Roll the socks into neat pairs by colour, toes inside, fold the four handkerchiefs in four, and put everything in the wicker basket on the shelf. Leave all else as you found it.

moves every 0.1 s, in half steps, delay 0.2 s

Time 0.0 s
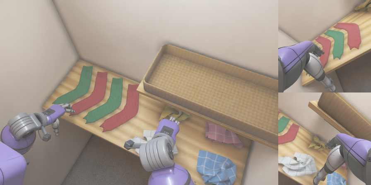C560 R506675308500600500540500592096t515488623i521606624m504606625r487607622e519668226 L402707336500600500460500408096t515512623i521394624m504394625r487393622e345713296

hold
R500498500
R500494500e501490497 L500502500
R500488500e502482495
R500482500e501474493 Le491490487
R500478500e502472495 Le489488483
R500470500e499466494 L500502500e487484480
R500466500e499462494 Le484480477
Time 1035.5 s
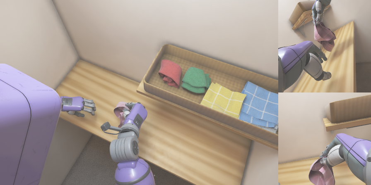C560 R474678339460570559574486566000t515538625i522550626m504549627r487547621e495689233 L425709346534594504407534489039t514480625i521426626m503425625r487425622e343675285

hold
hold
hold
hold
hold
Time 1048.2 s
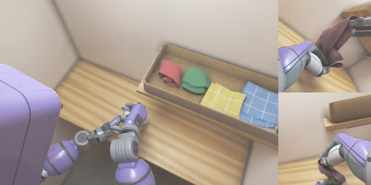C560 R474678339460570559574486566000t515538625i522550626m504548627r487547621e494689233 L479713329596517477477500403013t515467624i521439625m504439625r487438622e375691267

Lt500505500i500495500m500495500r500496500
Lm500495500r500495500
hold
hold
L486500503t500501500i500499500m500499500
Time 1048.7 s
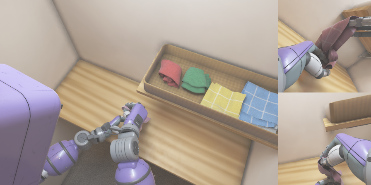C560 R474678339460570559574486566000t515538625i522550626m504548627r487547621e494689233 L479713329596517477477500403025t515473624i521433625m504433625r487433622e375691267

L463498507500502500500
L443498509500504500500t500501500i500499500r500499500
L439496509
L437496510500504500500t500501500
L439496509
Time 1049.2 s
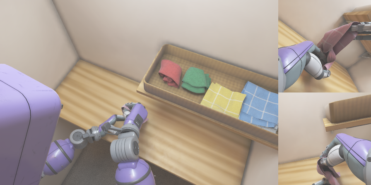C560 R474678339460570559574486566000t515538625i522550626m504548627r487547621e494689233 L471712331595518476475500403027t515474624i521432625m504432625r487431622e368690266

L433496515500504500500
L424500520
L416502526500502500500
L413504528499502503500
L413502528499504503500
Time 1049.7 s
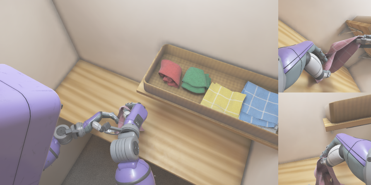C560 R474678339460570559574486566000t515538625i522550626m504548627r487547621e494689233 L453712334595518473473500404028t515475624i521432625m504432625r487431622e359687265

L414502527501504502500
L413504528501502502500e464482513
L413504528501502502500
L432502522501502502500
L466500512
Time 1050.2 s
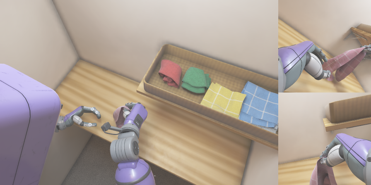C560 R475678339460570559574486566000t515538625i522550626m504548627r487547621e494689233 L433713341594520472471500404028t515475624i521432625m504432625r487431622e352684267

L492500502
hold
hold
hold
hold
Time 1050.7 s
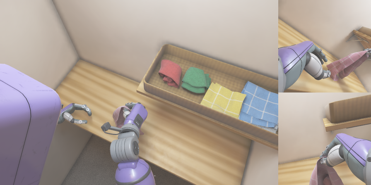C560 R475678339460570559574486566000t515538625i522550626m504548627r487547621e494689233 L424713344593521471470500405028t515475624i521432625m504432625r487431622e348682269

hold
hold
hold
hold
hold
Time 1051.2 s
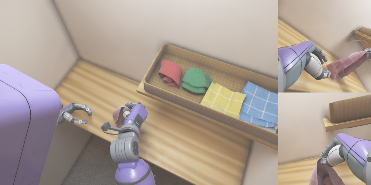C560 R474678339460570559574486566000t515538625i522550626m504548627r487547621e494689233 L424713344593521471470500405028t515475624i521432625m504432625r487431622e348682269

hold
hold
hold
hold
Re532490505
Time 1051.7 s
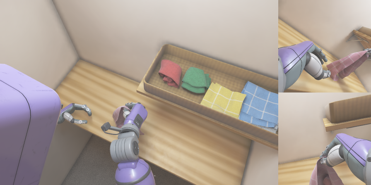C560 R474678339460570559574486566000t515538625i522550626m504548627r487547621e494689233 L424713344593521471470500405028t515475624i521432625m504432625r487431622e348682269

Re564478512
Re582466516
Re581460517
Re573458519
Re549470514
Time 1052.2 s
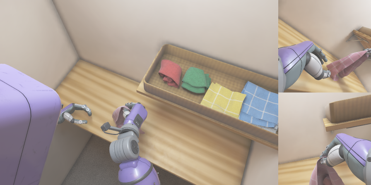C560 R474678339460570560574486566000t515538625i522550626m504548627r487547621e505686235 L424713344593521471470500405028t515475624i521432625m504432625r487431622e348682269

hold
hold
hold
hold
hold
R496498497504510503500t501513496i499492497m500495497
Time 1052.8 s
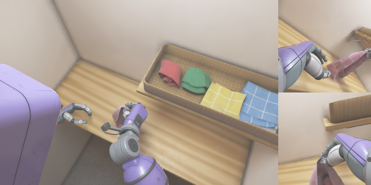C560 R474678339460570559574486566000t515538625i522550626m504548627r487547621e515680237 L424713344593521471470500405028t515475624i521432625m504432625r487431622e348682269

R491494496509520504500t502519493i498489495m500493496
R487494493510524506500t502521492i498488495
R488494495511524508500 L500500500
R489494497511526508500e453520499
R488494495513526507500e453520501
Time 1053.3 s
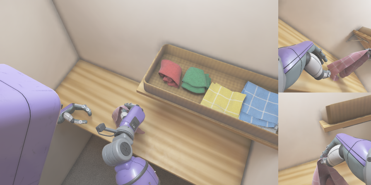C560 R473677339467564569583486553000t514539625i521550625m503548626r487547621e506684236 L424713344593521471470500405028t515475624i521432625m504432625r487431622e348682269

R488494495512524505500e453518501
R488496495510524506500e450518501
R487492498512524505500e449512503
R485494497512524505500e449510503
R483494498511524503500
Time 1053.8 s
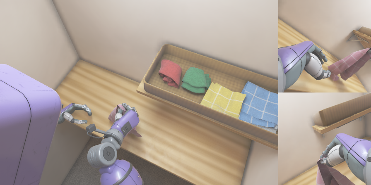C560 R471675338479556580593486534000t514539625i521550625m503548626r487547621e497688236 L424713344593521471470500405028t515475624i521432625m504432625r487431622e348682269

R484494495513524502500
R484496495513522502500
R485494497514524504500
R483494498512524505500
R484494500511522503500
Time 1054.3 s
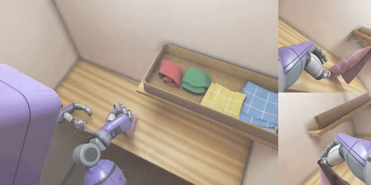C560 R467673338495546589598486513000t514539625i521549625m503548626r487547621e484691237 L424713344593521471470500405028t515475624i521432625m504432625r487431622e349682269

R490496499
R497498499503506501500
hold
hold
hold
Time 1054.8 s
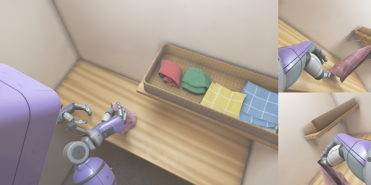C560 R465672337506541591599488499000t514539625i521549625m503548626r487547621e475691239 L424713344593521471470500405028t515475624i521432625m504432625r487431622e349682269

hold
hold
hold
hold
hold
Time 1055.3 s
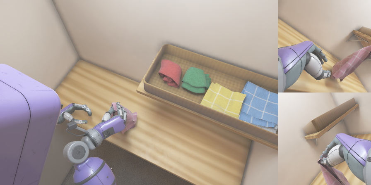C560 R465672337506541591599488499000t514539625i521549625m503548626r487547621e475691239 L424713344593521471470500405028t515475624i521432625m504432625r487431622e349682269

hold
hold
hold
hold
hold
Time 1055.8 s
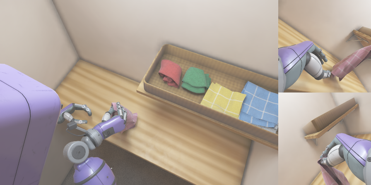C560 R465672337506541591599488499000t514539625i521549625m503548626r487547621e475691239 L424713344593521471470500405028t515475624i521432625m504432625r487431622e349682269

hold
hold
hold
hold
hold
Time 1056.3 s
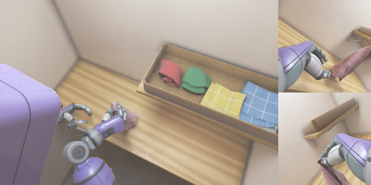C560 R465672337506541591599488499000t514539625i521549625m503548626r487547621e475691239 L424713344593521471470500405028t515475624i521432625m504432625r487431622e349682269

hold
hold
hold
hold
hold
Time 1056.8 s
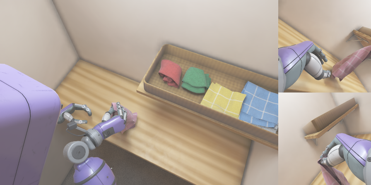C560 R465672337506541591599488499000t514539625i521549625m503548626r487547621e475691239 L424713344593521471470500405028t515475624i521432625m504432625r487431622e349682269

hold
hold
hold
R503500501492490493500
R505498502483480486500e538498502
R507496501480474484500
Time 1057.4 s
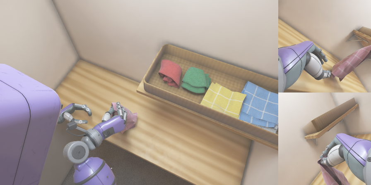C560 R465672337505541591599487500000t514539625i521549625m503548626r487547621e475691239 L424713344593521471470500405028t515475624i521432625m504432625r487431622e349682269

R507496501480474484500
R507496501480474484500
R505496502480474484500
R505496502480474484500
R506496503480476484500
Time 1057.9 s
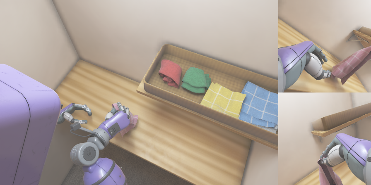C560 R466672337493557582594476525000t514539625i521549625m503548626r487547621e485690240 L424713344593521471470500405028t515475624i521432625m504432625r487431622e349682269

R505496502480474484500e543486519
R506496503480474484500
R505496502480474484500
R505496502481476483500
R505496502482476480500
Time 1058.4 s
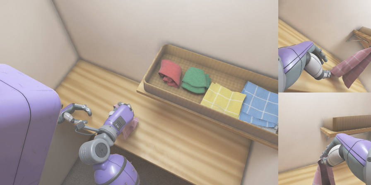C560 R468671337484574566580470552000t513540625i521549625m503548626r487547621e496686245 L424713344593521471470500405028t515475624i521432625m504432625r487431622e349682269

R504496503483478478500
R501498502485478477500
R501500502485480477500
R503498501485478477500
R501496502486478478500e530476525
